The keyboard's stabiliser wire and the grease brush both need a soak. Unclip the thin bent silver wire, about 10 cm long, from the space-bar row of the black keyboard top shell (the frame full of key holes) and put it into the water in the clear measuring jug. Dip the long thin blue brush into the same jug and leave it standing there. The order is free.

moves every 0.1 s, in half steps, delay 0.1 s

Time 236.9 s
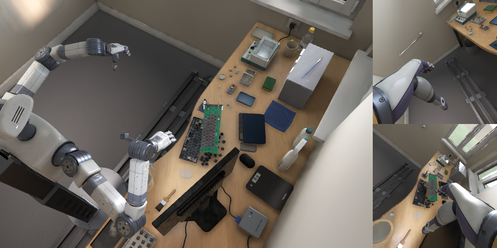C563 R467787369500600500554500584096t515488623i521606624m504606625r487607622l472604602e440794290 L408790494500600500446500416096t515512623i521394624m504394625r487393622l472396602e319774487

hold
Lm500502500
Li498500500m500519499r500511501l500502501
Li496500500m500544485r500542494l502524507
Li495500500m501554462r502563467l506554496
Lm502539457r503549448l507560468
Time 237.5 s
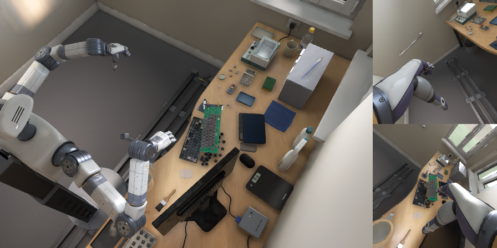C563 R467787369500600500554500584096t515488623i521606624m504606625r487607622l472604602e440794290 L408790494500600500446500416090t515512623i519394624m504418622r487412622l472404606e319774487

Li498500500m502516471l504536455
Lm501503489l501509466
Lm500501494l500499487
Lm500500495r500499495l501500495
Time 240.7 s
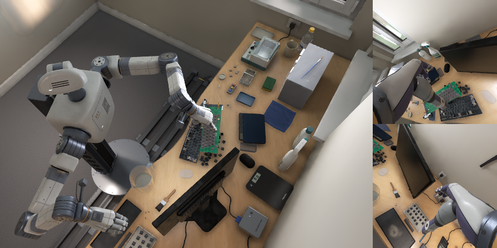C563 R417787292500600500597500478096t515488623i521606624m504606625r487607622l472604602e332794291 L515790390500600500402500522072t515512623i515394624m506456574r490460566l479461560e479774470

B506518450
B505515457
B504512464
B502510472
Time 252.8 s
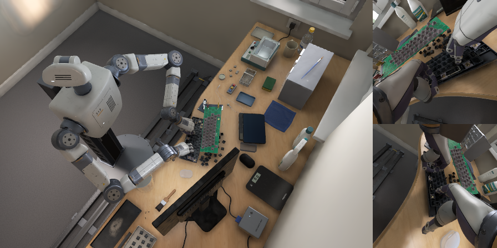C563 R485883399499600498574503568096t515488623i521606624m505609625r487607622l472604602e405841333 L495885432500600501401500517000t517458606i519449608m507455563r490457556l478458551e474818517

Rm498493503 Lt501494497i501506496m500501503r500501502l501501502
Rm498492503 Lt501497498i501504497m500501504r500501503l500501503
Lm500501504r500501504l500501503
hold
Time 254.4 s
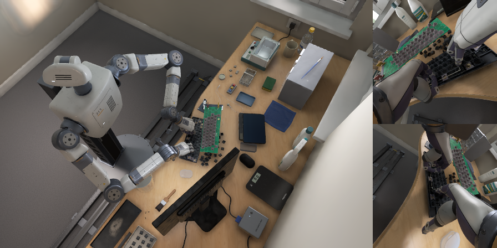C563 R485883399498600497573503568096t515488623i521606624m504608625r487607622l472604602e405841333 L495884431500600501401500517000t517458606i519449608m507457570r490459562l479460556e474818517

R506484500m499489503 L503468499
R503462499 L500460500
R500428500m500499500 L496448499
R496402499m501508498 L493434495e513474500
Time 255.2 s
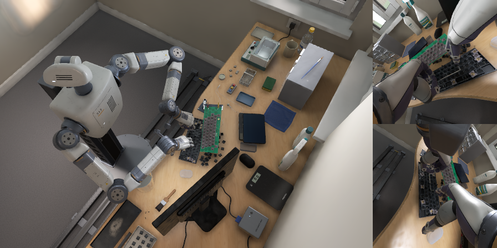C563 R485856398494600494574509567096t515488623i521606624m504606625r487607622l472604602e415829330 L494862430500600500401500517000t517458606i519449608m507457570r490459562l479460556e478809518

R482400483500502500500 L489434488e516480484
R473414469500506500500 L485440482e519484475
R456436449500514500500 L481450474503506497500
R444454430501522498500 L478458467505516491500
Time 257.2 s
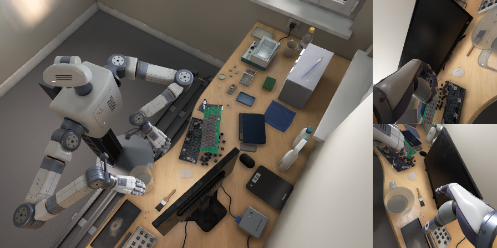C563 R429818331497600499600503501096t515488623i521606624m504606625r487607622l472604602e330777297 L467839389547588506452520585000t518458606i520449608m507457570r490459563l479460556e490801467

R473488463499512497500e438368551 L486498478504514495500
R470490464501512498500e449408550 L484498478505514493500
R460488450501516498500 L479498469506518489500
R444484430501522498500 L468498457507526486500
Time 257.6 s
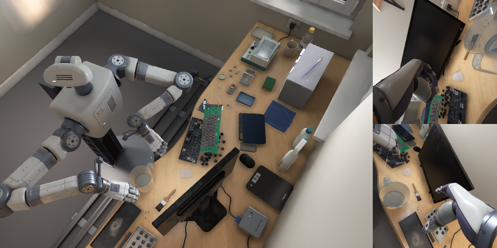C563 R423816324498600499600502492096t515488623i521606624m504606625r487607622l472604602e319755307 L464838385552585504462519590000t518458606i520449608m507457570r490459563l479460556e490799461

R430478414501528498500 L461496448510532484500e491476446
R426476413501528498500 L459494446510534482500
R436480423501524498500 L460494444510534482500
R449484438501520498500 L460496444510536482500
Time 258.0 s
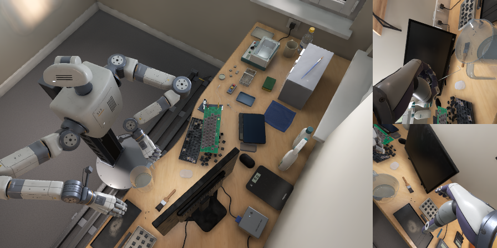C563 R410812307499600500597501474096t515488623i521606624m504606625r487607622l472604602e305746323 L456837374562579497484516597000t518458606i520449608m507457570r490459563l479460556e488795450

R469492462500512500500 L462496445510536482500
R485496482 L461496446510536482500e484470454
R495500496 L461496446510534482500e482468454
L461496446510534482500e483470458
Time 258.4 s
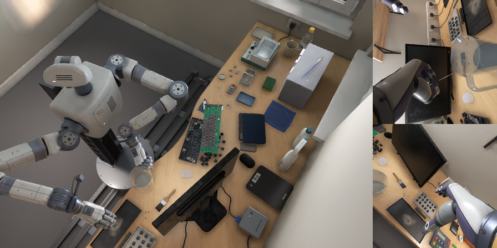C563 R404810301500600500595500467096t515488623i521606624m504606625r487607622l472604602e303746326 L449836363569571487510508599000t518458606i520449608m507457570r490459563l479460556e484789441

R500500500500502500500 L466496452510530484500e484488467
L473498463506524487500e489512482
L483498477505516493500e496524494
L493500489e499526502
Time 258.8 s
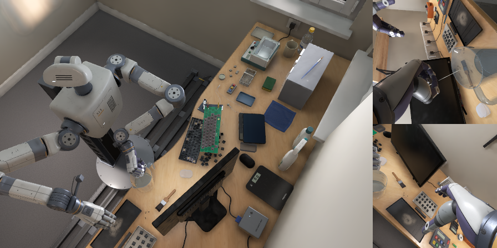C563 R404810300500600500594500467096t515488623i521606624m504606625r487607622l472604602e303745326 L443835354573565478529500596000t518458606i520449608m507457570r490459563l479460556e481790435

Le501520504
hold
hold
L500500500500502500500
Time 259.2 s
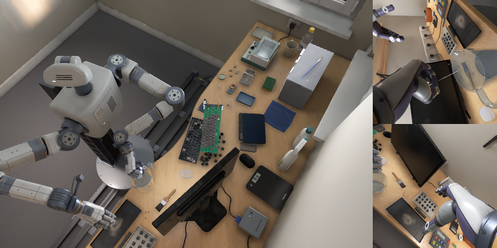C563 R404810301500600500594500467096t515488623i521606624m504606625r487607622l472604602e303745326 L443835353573564477531500595000t518458606i520449608m507457570r490459563l479460556e481792436

hold
L500500500500500500500
L500504500
L498518499e497532503
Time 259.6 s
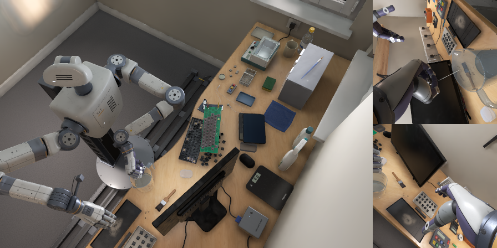C563 R404810301500600500594500467096t515488623i521606624m504606625r487607622l472604602e303745326 L443835353573564476531500595000t518458606i520449608m507457570r490459563l479460556e481792436

L497536501e492564510
L497554501e488588517
L497564501498500499500e486576516
L496564501e487556513
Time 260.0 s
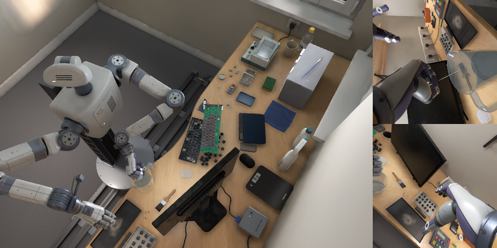C563 R404810301500600500594500467096t515488623i521606624m504606625r487607622l472604602e303745326 L442843353573565477531500595000t518458606i520449608m507457570r490459563l479460556e479806439

L497556501
L500550500
L500544500
L500538500
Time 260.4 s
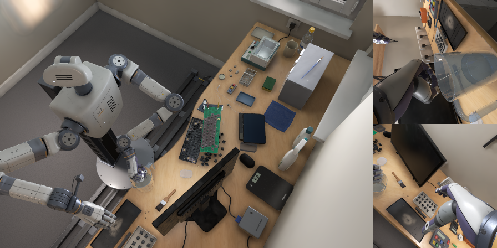C563 R404810301500600500594500467096t515488623i521606624m504606625r487607622l472604602e303745326 L442854353573564476531500595000t518458606i520449608m507457570r490459563l479460556e477813440

L500532500
L500524500
L500518500
hold
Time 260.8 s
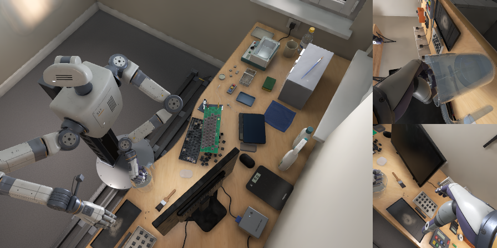C563 R404810301500600500594500467096t515488623i521606624m504606625r487607622l472604602e303745326 L442860353573564476531500595000t518458606i520449608m507457570r490459563l479460556e476816441

hold
L500500500
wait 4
L497498501
hold
hold
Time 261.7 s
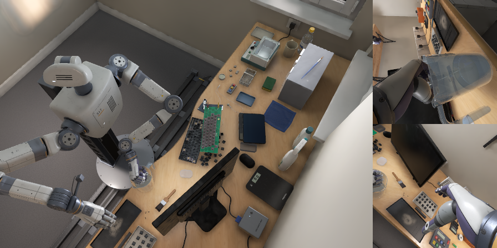C563 R404810301500600500594500467096t515488623i521606624m504606625r487607622l472604602e303745326 L441861353573564476531500595000t518458606i520449608m507457570r490459563l479460556e476816441

hold
Lt501497498i500503498
Lt500499499i500501499
Lt500501500i500499500
Lt500503500i500497500
Lt500506501i500494501
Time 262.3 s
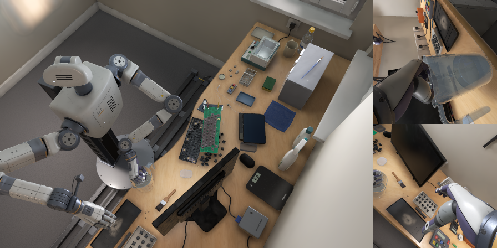C563 R404810301500600500594500467096t515488623i521606624m504606625r487607622l472604602e303745326 L441860353573564476531500595000t518459606i520448608m507457570r490459563l479460556e476816441

Lt500509502i499492500m500500502r500500502l500501501
Lt500509502m500500503l500500502
Lt500507500m500500503r500500502l500500502
L498498499t500504499r500500502l500500502
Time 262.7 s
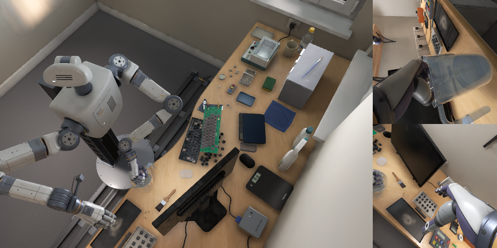C563 R404810301500600500594500467096t515488623i521606624m504606625r487607622l472604602e303745326 L441860353573564476531500595006t518470608i519440608m507457573r490459565l479460558e476816441

L493486502i499500500
L488474504t500500499m499500501l500501501
L481472506t500499499e496502494
L476478509t500498499m500500501e488522498
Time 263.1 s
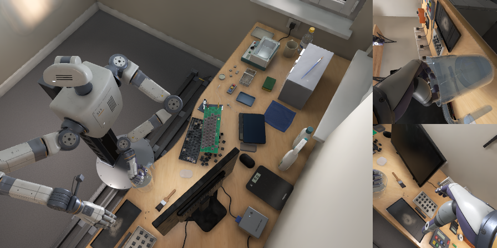C563 R404810301500600500594500467096t515488623i521606624m504606625r487607622l472604602e303745326 L439857354573564476531500595007t518471606i518440608m506457574r490460566l479461560e476815440

L471484509t500497499e483532500
L474484508e484528499
L477486507t500498500e484524497
L478488507e484524497
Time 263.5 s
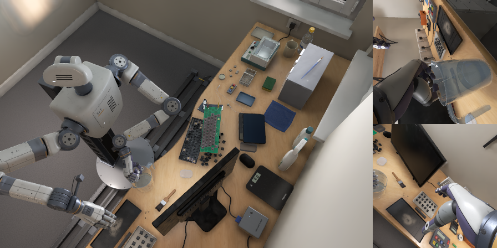C563 R404810301500600500594500467096t515488623i521606624m504606625r487607622l472604602e303745326 L434853355573564476531500595004t517468605i518440608m506457574r490460566l479461560e473821440

L478488507e484522497
L480488508e484520499
L488492504t500499501e490512499
hold
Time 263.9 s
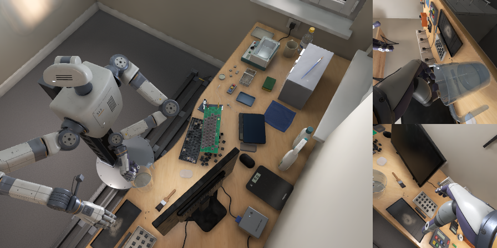C563 R404810301500600500594500467096t515488623i521606624m504606625r487607622l472604602e303745326 L430851357573564476531500595003t517467606i518440608m507457574r490460566l479461560e470825439

hold
hold
hold
L500476500t500503500i500497500e496508501
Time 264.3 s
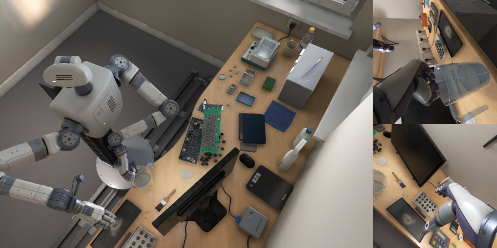C563 R404810301500600500594500467096t515488623i521606624m504606625r487607622l472604602e303745326 L430851357573564476531500595003t517466607i518440608m507457574r490460566l479461560e470825439

L500450500e489516501
L503422503e489512496
L510412508
L528418518499494504500e520470496
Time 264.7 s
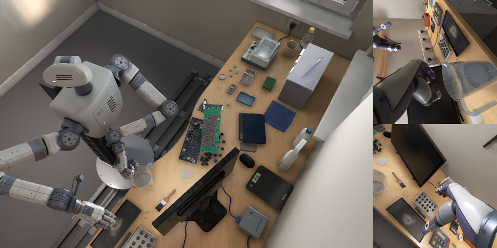C563 R404810301500600500594500467096t515488623i521606624m504606625r487607622l472604602e303745326 L431838357573564476531500595007t517469606i518437608m506457574r490460566l479461560e468826438

L547434529499488510500e542452514
L568452542497482516500e547464542
L580464551495480520500e545486566
L586476557497478520500
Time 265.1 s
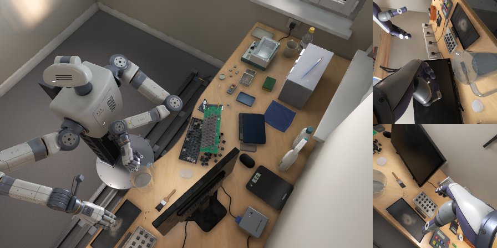C563 R404810301500600500594500467096t515488623i521606624m504606625r487607622l472604602e303745326 L443827365568571482521505598007t517469606i518437608m506457574r490460566l479461560e477820446

L589480560497478520500
L593482562497476520500
L593484562497476522500
L594484560497478520500
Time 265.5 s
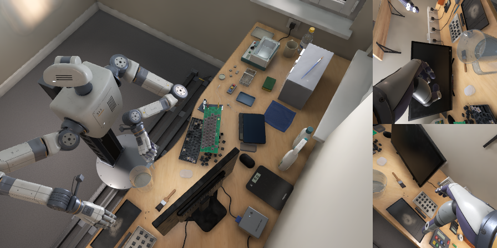C563 R404810301500600500594500467096t515488623i521606624m504606625r487607622l472604602e303745326 L461824378559580490504509599007t517469606i518437608m506457574r490460566l479461560e482821464

L595484562495478520500
L593482562495478520500
L593482562497476520500
L594484560497476520500
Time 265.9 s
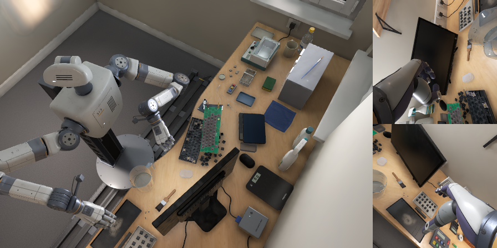C563 R404810301500600500594500467096t515488623i521606624m504606625r487607622l472604602e303745326 L477821389550587495490512599007t517469606i518437608m506457574r490460566l479461560e484821478

L594484560497476522500e502482579
L593484562495478521500
L597482563495478520500
L595484562497478520500
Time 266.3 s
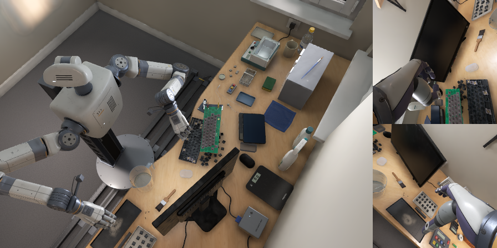C563 R404810301500600500594500467096t515488623i521606624m504606625r487607622l472604602e303745326 L497818403535594500470511595007t517469606i518437608m506457574r490460566l479461560e483817497

L595482562497476520500
R501500498 L593484562495476520500
L597484563495476520500
L595484562497478522500
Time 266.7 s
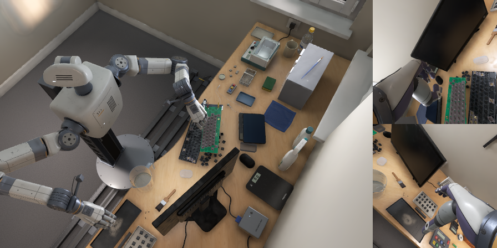C563 R404810300500600500594500467096t515488623i521606624m504606625r487607622l472604602e303745326 L516815416521598502454508588007t517469606i518437608m506457574r490460566l479461560e482813505

L595484562497478522500
L595484562495478520500
L591486561496478518500
L577486554497480516500
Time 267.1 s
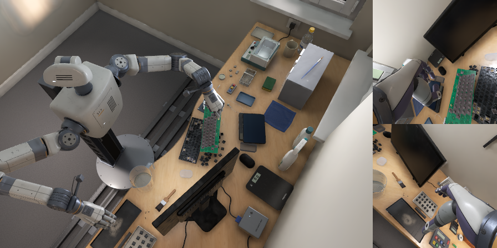C563 R404810300500600500594500467096t515488623i521606624m504606625r487607622l472604602e303745326 L532812427508600501442504581007t517469606i518437608m506457574r490460566l479461560e483810508

L560490542498486512500
L533494522500492506500
L513498506
hold
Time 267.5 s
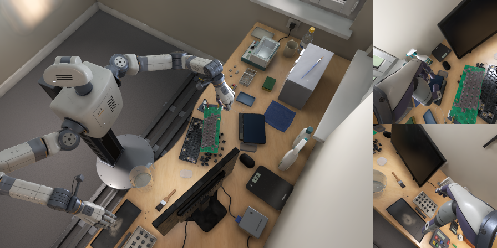C563 R404810300500600500594500467096t515488623i521606624m504606625r487607622l472604602e303745326 L542810434500600500435500576007t517469606i518437608m506457574r490460566l479461560e484806507

hold
hold
R499500502 B500502499
B500506497
